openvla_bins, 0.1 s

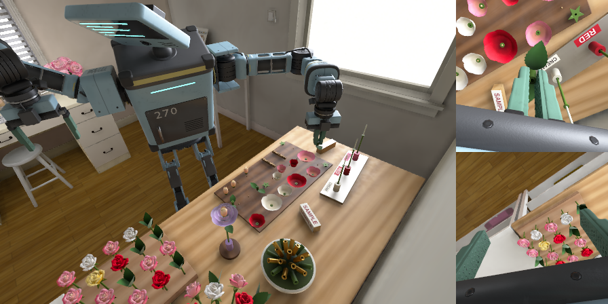R -498 -34 662, 9 77 63, 93 -30 23, 110. L 351 -42 900, 9 77 63, 100 -4 -9, 9. Base. Camera 780, -9 -77 -63

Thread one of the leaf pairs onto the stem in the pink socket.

128 128 128 128 128 128 255 144 118 129 129 135 135 19 128 128 128
